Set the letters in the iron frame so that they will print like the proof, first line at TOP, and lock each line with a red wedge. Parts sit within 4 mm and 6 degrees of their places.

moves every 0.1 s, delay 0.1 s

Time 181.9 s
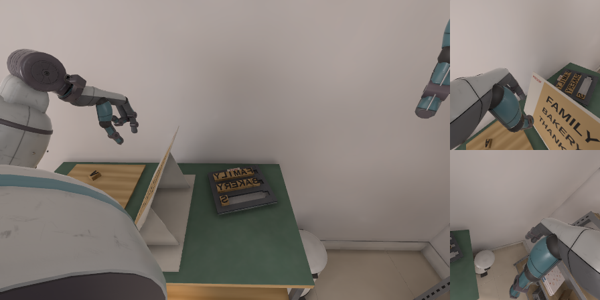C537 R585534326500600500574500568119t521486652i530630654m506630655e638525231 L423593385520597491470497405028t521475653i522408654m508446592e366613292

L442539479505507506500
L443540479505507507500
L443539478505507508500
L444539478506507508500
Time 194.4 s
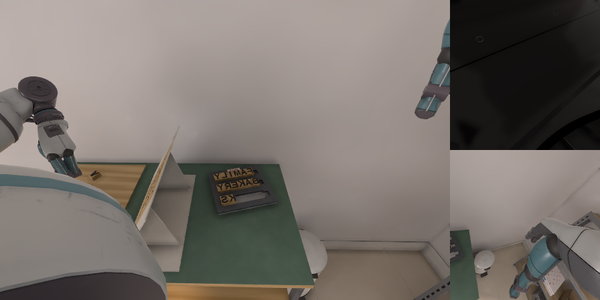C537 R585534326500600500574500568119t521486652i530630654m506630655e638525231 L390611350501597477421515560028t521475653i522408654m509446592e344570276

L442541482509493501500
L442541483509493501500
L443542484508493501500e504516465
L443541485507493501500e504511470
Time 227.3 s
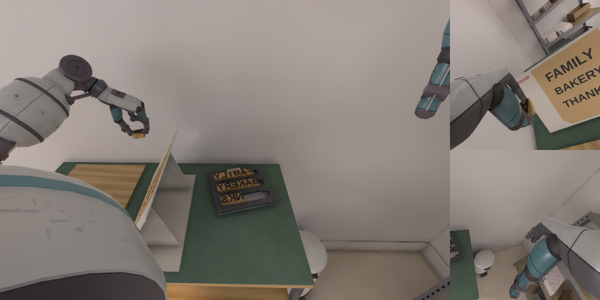C537 R585534326500600500574500568119t521486652i530630654m506630655e638525232 L426602412508599510401508491020t522471653i523416655m509444579e358586308

L560461495502521500500e515474540
L562466494501520501500e518470542
L564475493501520501500t501491498e520469541
L565490490501520502500i501508498e520469537
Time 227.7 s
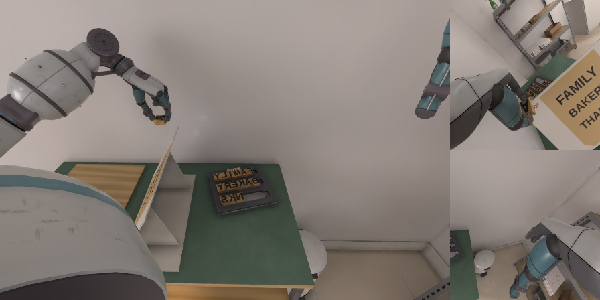C537 R585534326500600500574500567119t521486652i530630654m506630655e638526231 L450587410509599510402507520021t521471653i523416655m509444579e364576324

L564511488501521502500e520473532
L560527486501520501500t501490498i501509498e520474529
L554540486500520501500t501488498i502512498
L549549485499520502500t501487497i502513497
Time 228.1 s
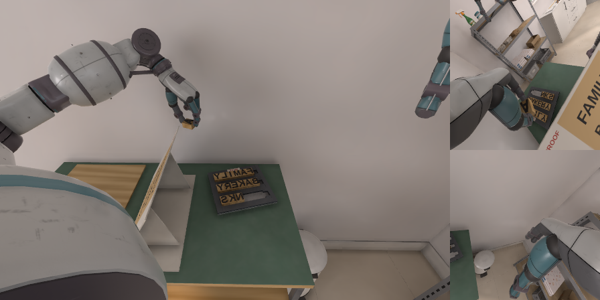C537 R585534326500600500574500568119t521486652i530630654m506630655e638525231 L475593405508599509412503547021t521471653i523416655m509444579e372564338

L547550485499520502500
L545552485499520503500t501488498
L544554484498520503500
L544553485498521503500i501511497
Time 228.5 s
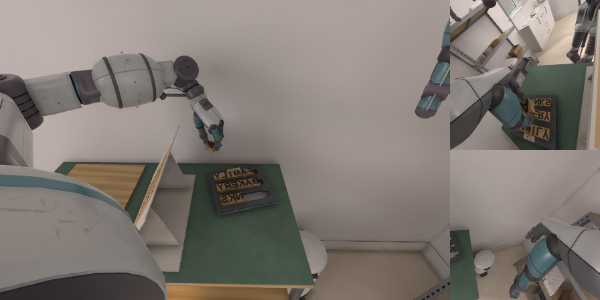C537 R585534326500600500574500567119t521486652i530630654m506630655e638525231 L494613399506600504428501570020t521471653i523416655m509444579e384551351

L544553485498521502500e562471537
L545553485498520502500e569480536
L544554484498520502500
L543552485499520501500t502487497i502513497
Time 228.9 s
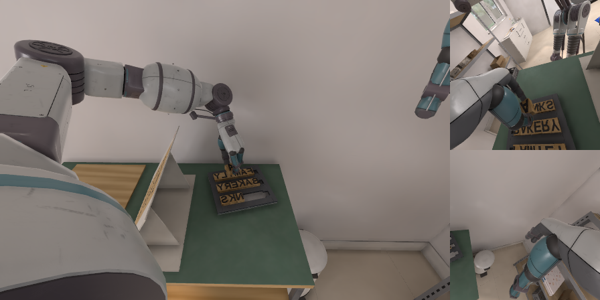C537 R585534326500600500574500567119t521486652i530630654m506630655e638525231 L511635392502600499451502587020t521471653i523416655m509444579e408539366

L538549486499518501500t502486497
L530544489499514500500
L520536493500510500500t501486497
L509526496
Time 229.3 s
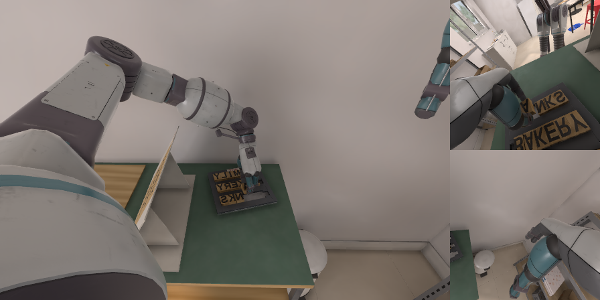C537 R585534326500600500574500567119t521486652i530630654m506630655e637525231 L525654387500600496473504596020t522471653i523416655m509444579e435540376

L502515499501502499500e511502502
L498506500
L499501500
hold
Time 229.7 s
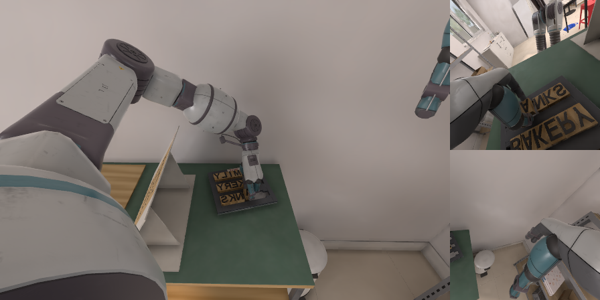C537 R585534326500600500574500568119t521486652i530630654m506630655e638525231 L527660386501600497476503597020t522471653i523416655m509444579e442542377

hold
L498502500501499501500
L497504499t501490498i501510498
L496505499501499500500t500497499i500503499
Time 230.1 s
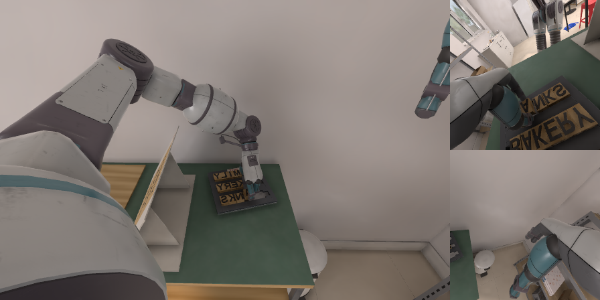C537 R585534326500600500574500568119t521486652i530630654m506630655e638525231 L526660386500600498475502597020t522471653i523416655m509444579e442542377

L497504499t500501500i500499500
L497503499
hold
L499501500t500501500i500499500
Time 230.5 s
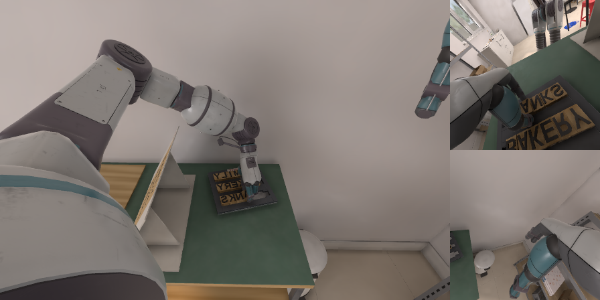C537 R585534326500600500574500568119t521486652i530630654m506630655e638525231 L525662386501600499474502597023t521473653i522414655m509444579e441542377

Lt500503500i500497500
Lt500505500i499494500m500501504
Lt500503500m500501508
Lt500501500m500502509
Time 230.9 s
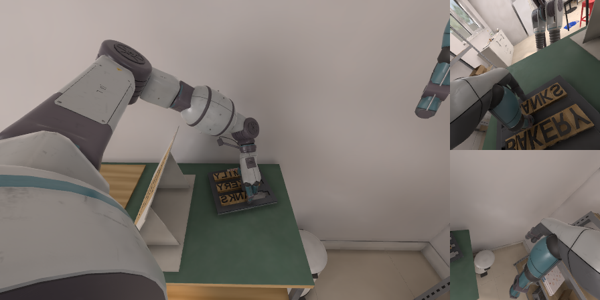C537 R585534326500600500574500568119t521486652i530630654m506630655e638525231 L525662386501600499474502597028t521476653i522410655m509445581e441542377

L500496500m500500508
L500488500500499500500m500500506
L494474499500496500500
L483459499499492500500
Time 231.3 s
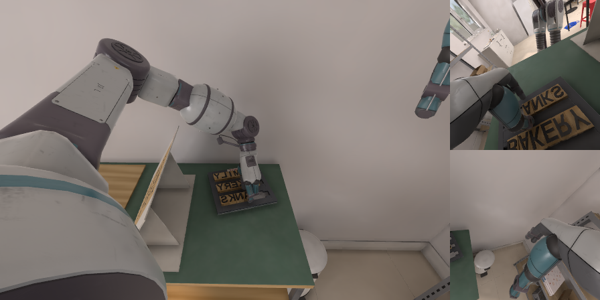C537 R585534326500600500574500568119t521486652i530630654m506630655e638525231 L525659386501600499474501596029t521476653i522408655m509446591e440542377

L470448499498488499500i500501500
L460444499497484498500
L455443499496482497500
L453444500494482497500
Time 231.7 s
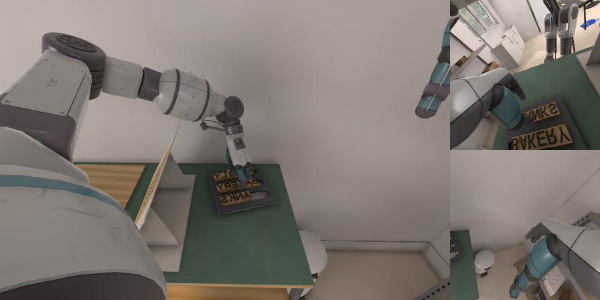C537 R585534326500600500574500568119t521486652i530630654m506630655e638525231 L513638386503600497456504590029t521476653i522408655m509446592e418537371

L454443500493482496500
L453444500492482496500
L453444500491482497500
L453444500491483497500e455542459
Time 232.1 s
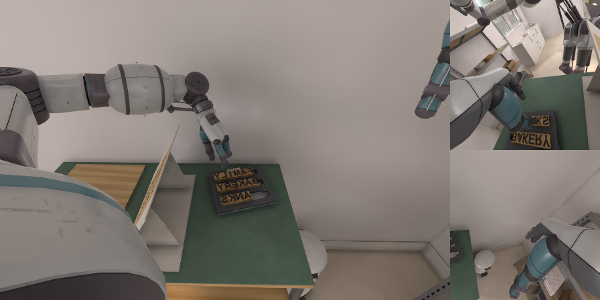C537 R585534326500600500574500568119t521486652i530630654m506630655e638526231 L495615385511599490436514576029t521476653i522408655m509446592e388549354

L452444499491483498500
L451445497492482499500
L448450492493482501500
L445457484494483502500e475535459
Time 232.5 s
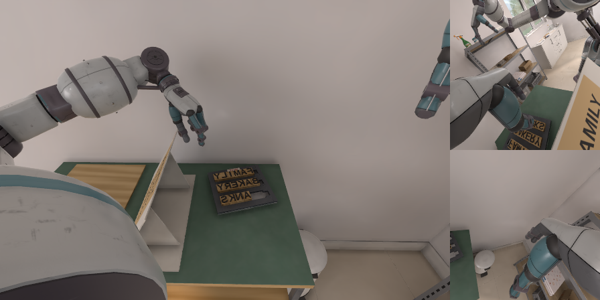C537 R585534326500600500574500568119t521486652i530630654m506630655e638526231 L476593384517597484420523556029t521476653i522408655m509446592e372566337

L442474476495483503500e474535452
L440495469496483503500e473539441
L440517469496483504500e475539435
L443533474497483505500e478534432
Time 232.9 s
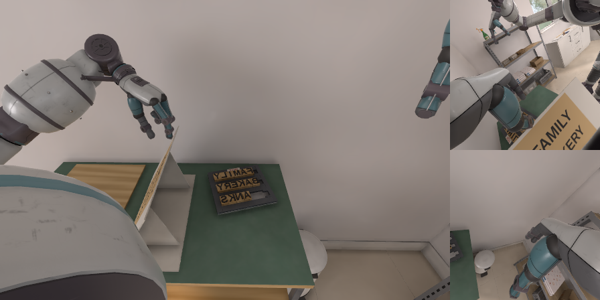C537 R585534326500600500574500568119t521486652i530630654m506630655e638526231 L453585374519597483409523533029t521476653i522408655m509446592e362581318

L446545481499482506500e482527433
L449550486500482506500e486524434
L450552488501482507500e490521436
L451552489503483508500e494518439
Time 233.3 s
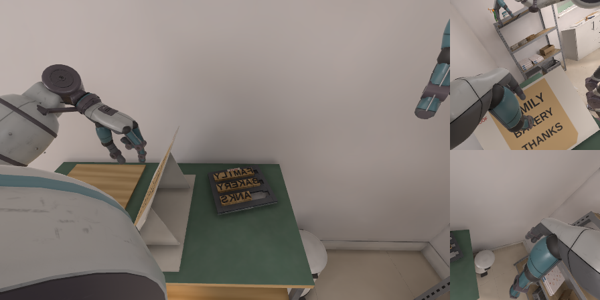C537 R585534326500600500574500568119t521486652i530630654m506630655e638525231 L432603366516598486402517509029t521476653i522408655m509446592e355594290

L451552488504483508500e497516438
L452552488504482507500e501516439
L452552488504482507500e505517440
L452552489504482506500e508516443
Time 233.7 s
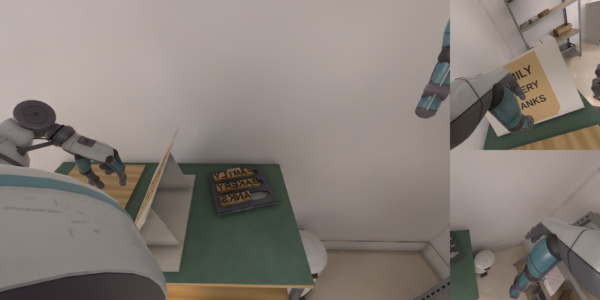C537 R585534326500600500574500568119t521486652i530630654m506630655e638525231 L412624362509599493401508485029t521476653i522408655m509446592e354601265

L452552489504482505500
L453551489504483504500
L458547491503485503500
L466541493502487502500
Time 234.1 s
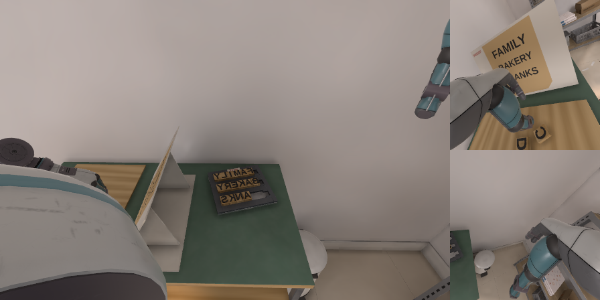C537 R585534326500600500574500568119t521486652i530630654m506630655e638526231 L393645357504600500407503462029t521476653i522408655m509446592e358608244

L476532496501491502500
L488522498500495501500
L496513500500498501500
hold
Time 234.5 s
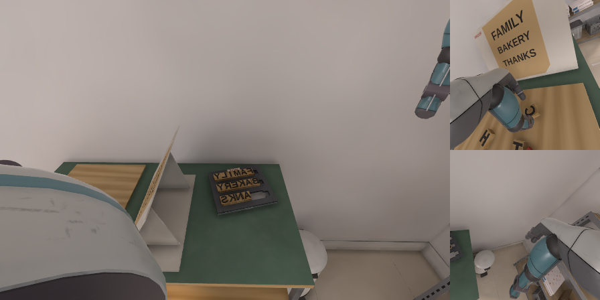C537 R585534326500600500574500568119t521486652i530630654m506630655e638526231 L384657356502600501412502452029t521476653i522408655m509446592e362613236

hold
hold
hold
L499508500
L499516500t500498500i500502500
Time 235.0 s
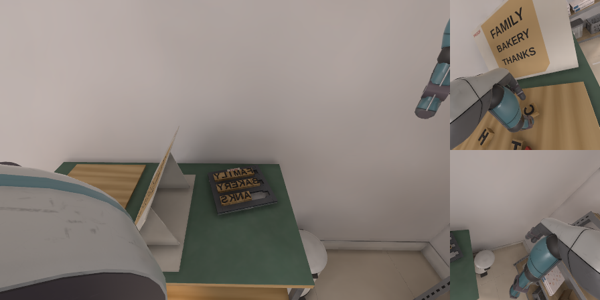C537 R585534326500600500574500568119t521486652i530630654m506630655e638525231 L384657356502600501412502452029t521476653i522408655m509446592e363613236

L499518500t500495500i501506500
L500513500t500492500i501509500
L500507500t500490500i501505500
Lt500496500i500505500
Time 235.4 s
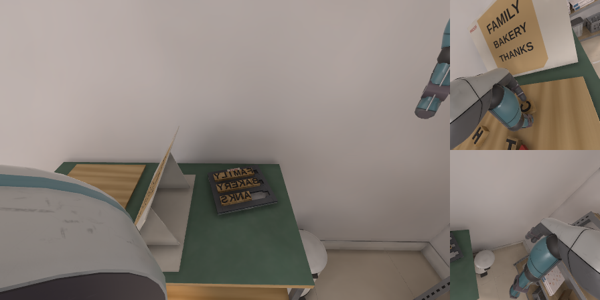C537 R585534326500600500574500568119t521486652i530630654m506630655e638525231 L384663356502600501412502452021t521472653i523414655m509446592e364615235

Lt500497500i500504500
Lt500501500i500501500
Lt501490498i502509498m500500499
Lt502481495i503518495m500500496
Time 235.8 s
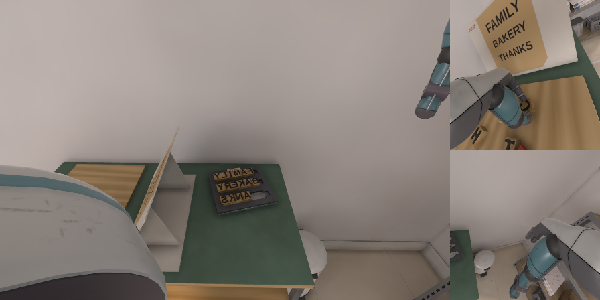C537 R585534326500600500574500568119t521486652i530630654m506630655e638525231 L384664356502600501412502452015t521467653i523418655m509446592e364615235

Lt502478494i503521493
L500499500t502481495i503519494m500500496
L500497500t502482495i503518495m500500496
L499495499500504500500t502483495i503516495m500500496
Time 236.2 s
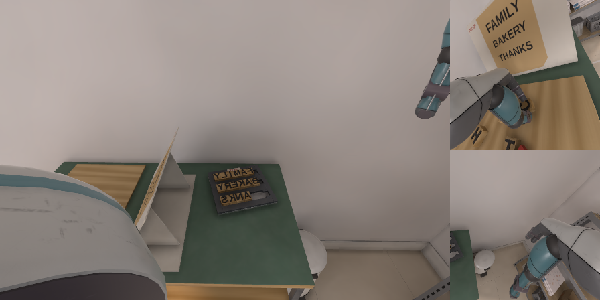C537 R585534326500600500574500568119t521486652i530630654m506630655e638525231 L384664356502600501412502452011t521465653i523420654m509446588e364615235

L497495498500510500500t502484496i502515496m500500496
L494497497500519500500t501486496i501514496m500500496
L492499495500526499500t501487497m500500496
L491501495499529500500i501513497
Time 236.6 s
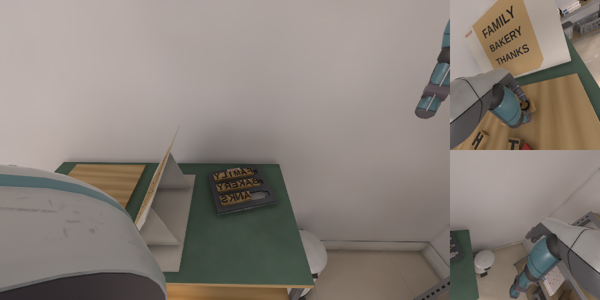C537 R585534326500600500574500568119t521486652i530630654m506630655e638526232 L383662355502600501407502464011t521464653i524420655m509446583e362613238

L492502495499526500500t502488497i502512497m500499498
L495503497499519500500
L497504498t502489498i502511497m500499499
L499503499500503500500t501495499i501506499
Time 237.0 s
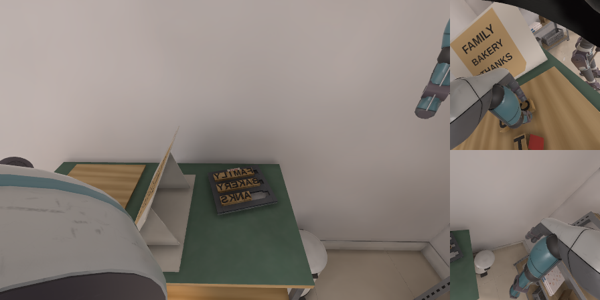C537 R585534326500600500574500568119t521486652i530630654m506630655e638525231 L380663353503600500400503498012t522465653i523420655m509445580e358608247

L500502500t499500500i499500500m500501501
Li500499500m500501501
Lt500501500i500499500
hold
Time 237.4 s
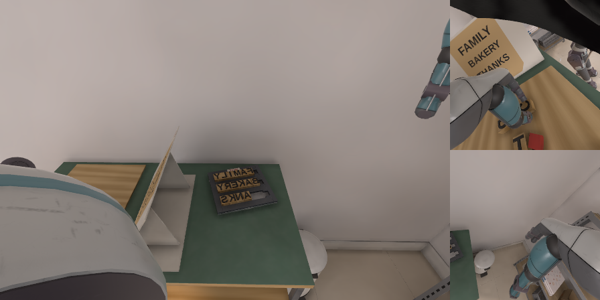C537 R585534326500600500574500568119t521486652i530630654m506630655e638526232 L380664353503600500400503500014t521466653i523418655m509446580e357608248

Lt501501500i500499500
Lt500505500i499495500
Lt500509500i499491500m500500506
Lm500500507
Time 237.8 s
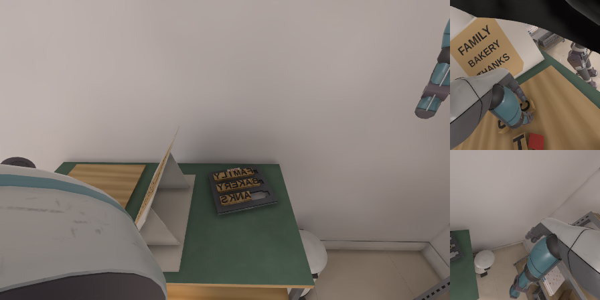C537 R585534326500600500574500568119t521486652i530630654m506630655e638525231 L380664353503600500400503500017t521468653i523416655m509446580e357608248

Lm500500508
Lm500500507
hold
hold
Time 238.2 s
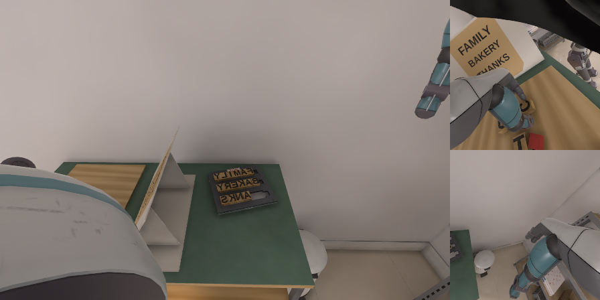C537 R585534326500600500574500568119t521486652i530630654m506630655e638525231 L380664353503600500400503500028t521476653i522408655m509446590e357608248

Lm499500501
hold
Lm500500501
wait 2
L500492500
L499484502500501500500
L494476515500504500500
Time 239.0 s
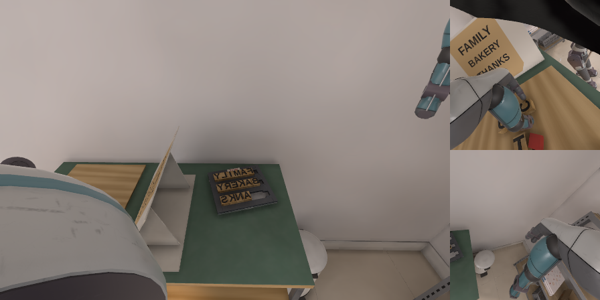C537 R585534326500600500574500568119t521486652i530630654m506630655e638526231 L380663353503600500400503500028t521476653i522408655m509446593e357608248

L488475530500508500500
L482482547500512500500
L478493557499514500500
L476500561499514501500
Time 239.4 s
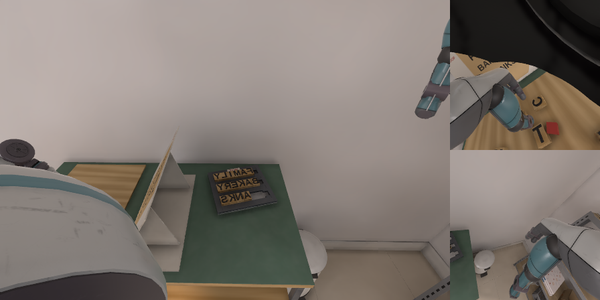C537 R585534326500600500574500568119t521486652i530630654m506630655e638526232 L375654363503600500401503510028t521476653i522408655m509446593e354603261

L477501559500514501500e503476573
L481501550501512501500e502469565
L484502540501510502500e503469552
L489506525501506502500e504481533
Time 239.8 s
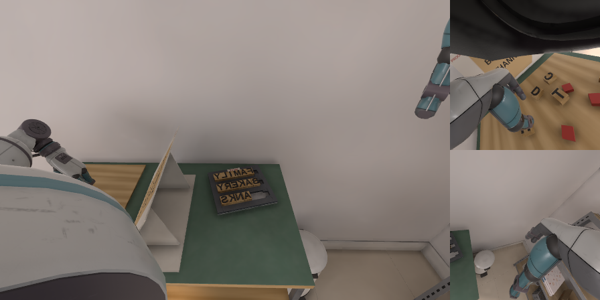C537 R585534326500600500574500568119t521486652i530630654m506630655e638525231 L366654386504600499404504529028t521476653i522408655m509446593e354593290

L495509512
L498508503501501501500
hold
hold
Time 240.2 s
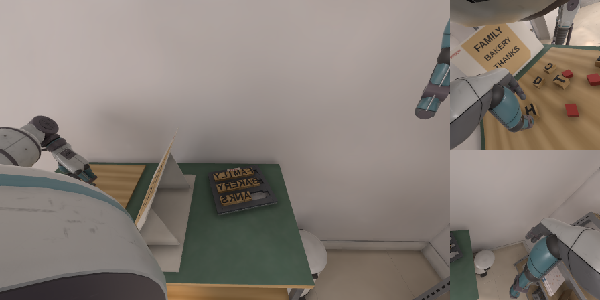C537 R585534326500600500574500568119t521486652i530630654m506630655e638526231 L363657393502600499406503534028t521476653i522408655m509446593e356589300

hold
hold
hold
L500510500499500500500
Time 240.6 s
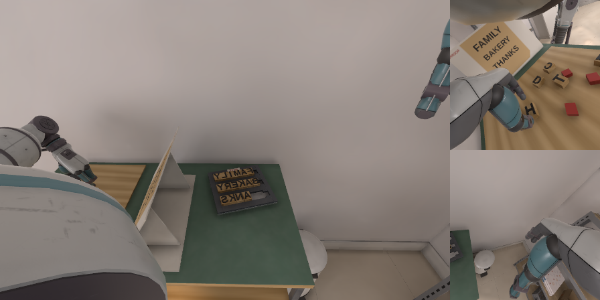C537 R585534326500600500574500568119t521486652i530630654m506630655e638526231 L363657393502600499406502534028t521476653i522408655m509446593e356589300

L500518500t500498500i500504500
L500519500t500495500i500507500
L500514501t500495500i500507500
L500507500t500496500
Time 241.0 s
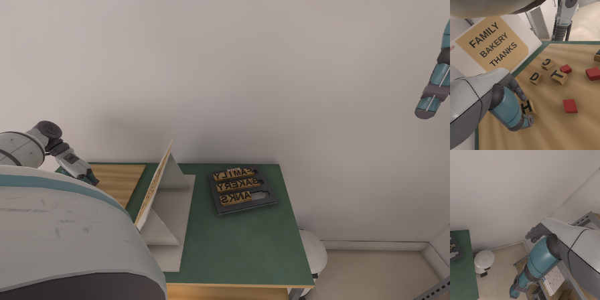C537 R585534326500600500574500568119t521486652i530630654m506630655e638526231 L363663393502600498406502534023t521473653i522413655m509446593e357591301

Lt500500499i501503499
Lt500493499i501510498m500500498
Lt501485497i502517496m500501496
Lt502479496i503520495
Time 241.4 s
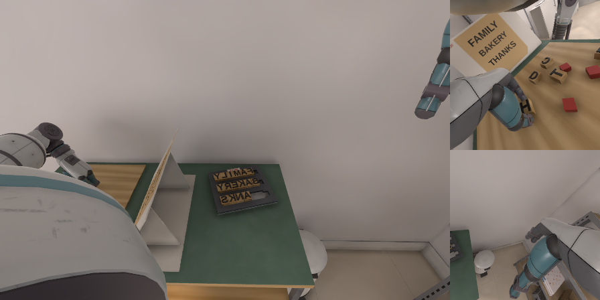C537 R585534326500600500574500568119t521486652i530630654m506630655e638526231 L363664393502600499406502534021t521472653i523416655m509446592e357591301

Lt502480496i503518495m500500496
Lt502482496m500500496
L500496500t501485497i502515497m500500496
L500488500t501487497i501513497m500500496
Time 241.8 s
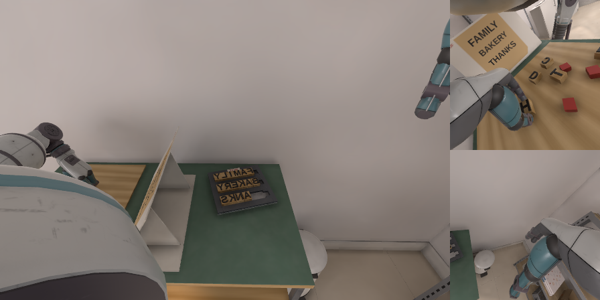C537 R585534326500600500574500568119t521486652i530630654m506630655e638526231 L363664393502600499406502534019t521471653i523417655m509447586e357591301

L505475501500497501500t501488498i501512497m500500496
L516461503500492500500t501490498i501511497m500500496e492491489
L530453505500487500500t501491499i501509498m500499497
L542452507500484500500m500499498
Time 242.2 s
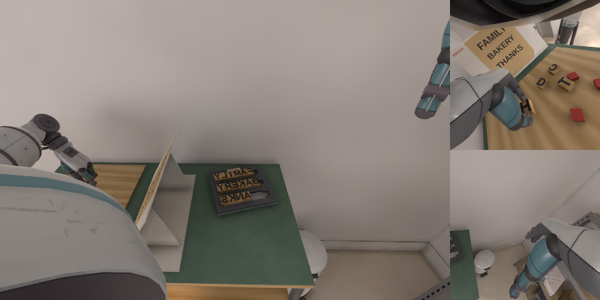C537 R585534326500600500574500568119t521486652i530630654m506630655e638526231 L367652394502600499404502528020t521472653i523417655m509446581e355589298

L550455509501482500500m500498498
L554456511501481500500i501508498e497501490
L555457511501480499500t501492498
L555457511501480499500i501507498
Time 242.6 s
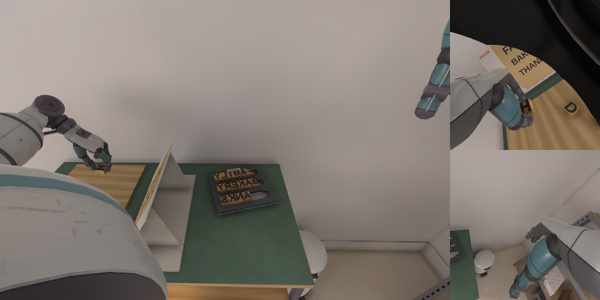C537 R585534326500600500574500568119t521486652i530630654m506630655e638526231 L387634398500600500400500503021t521472654i523416655m509444579e353589294

L555457510502481499500
L555456510502481500500t502489498i502510498e499494504
L555456510502481499500t502484497i502515497
L556456511502480499500t502482496i502517496
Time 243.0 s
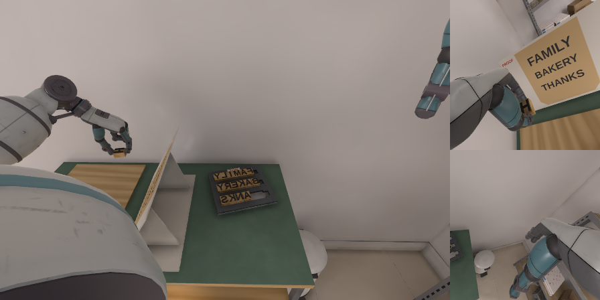C537 R585534326500600500574500568119t521486652i530630654m506630655e638525231 L409617402499600502403499477021t522472653i523416655m509444579e353587294

L556456511503480499500
L555456511503481499500t501485497i502515496
L556457510502481499500t501486498i502514497e505483526
L557459508502481499500t502487498i502513497e507479530
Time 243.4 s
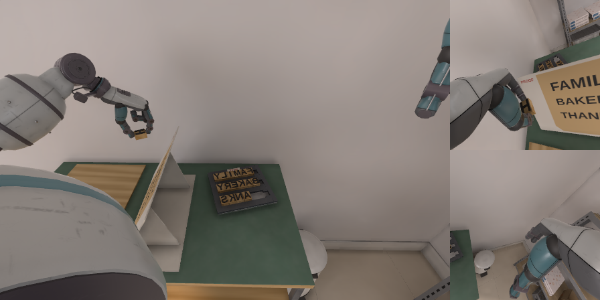C537 R585534326500600500574500567119t521486652i530630654m506630655e638525231 L431599406498600505413501452020t522471653i523417655m509444579e354582301

L560465503502481499500i502512497e509479531
L563472497502481499500t501489498i501511498e511478532
L564488489501481499500t501490498i501510498e511481529
L562507480501481499500t500491498i501509498e510484524
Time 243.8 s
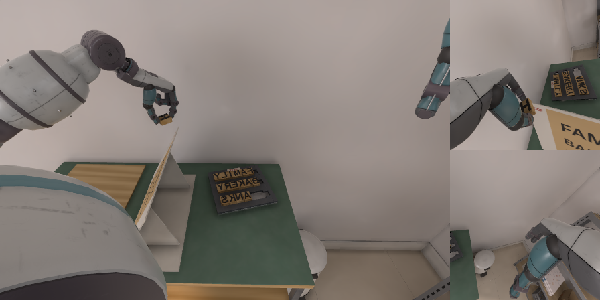C537 R585534326500600500574500568119t521486652i530630654m506630655e638526231 L455586407497600506429502430021t522471653i523416655m509444579e357574314

L559524477501481498500t500492498i501508498e512485523
L556537480501481498500t500493499e514484526
L553543486501481498500t501492499e520479533
L550549488500481498500t501488498i501510498
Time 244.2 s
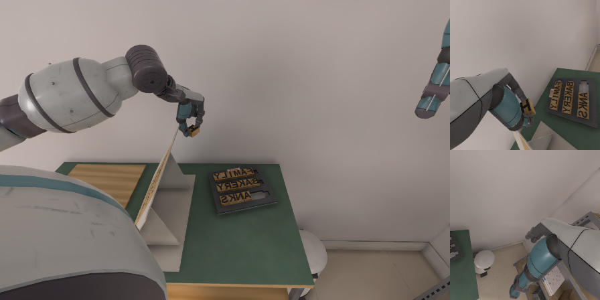C537 R585534326500600500574500568119t521486652i530630654m506630655e638525232 L479596399497600506449504414021t522472653i523416655m509444579e362567325

L549550490500481498500t501487498i501511498
L549549491499480498500
L549549491499481498500t501489498
L547547492499482498500t501491498i501510497
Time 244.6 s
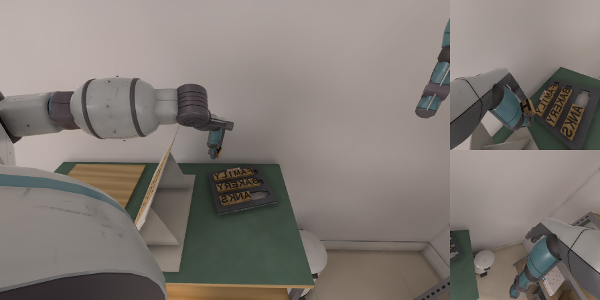C537 R585534326501600500574500567119t521486652i530630654m506630655e638525231 L498616395498600505474504403021t522471653i523416655m509444579e375556343

L545546492500482499500t501493499i501508498
L544545492500482499500t501494499i501507499
L544545492499482499500t501490498i501509498
L545546492499482499500t501489498i502511498
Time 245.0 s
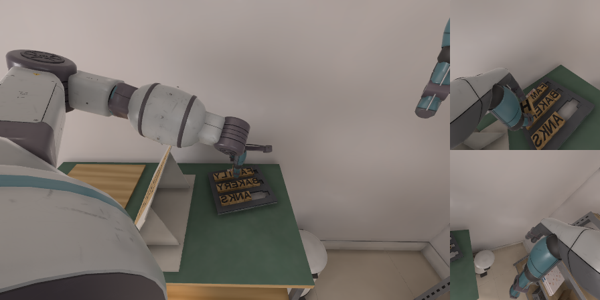C537 R585534326501600500574500567119t521486652i530630654m506630655e638525231 L516635392498600504499504400021t522472653i523416655m509444579e403543364

L543546492499483499500t500490498i501510498
L536543492500486500500t500491498i501509498e579496520
L525537495500490500500e565492512
L513526498500494500500e546492505
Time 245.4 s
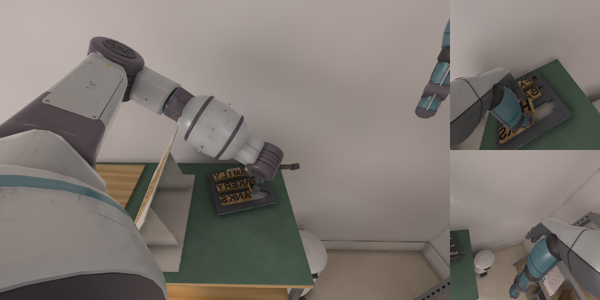C537 R584534326500600500574500567119t521486652i530630654m506630655e637525231 L532653388498600502520502402021t522472653i523416655m509444579e437540376

L504517500500497500500e523496502
L499507500t501490498e510499500
hold
Li501510498
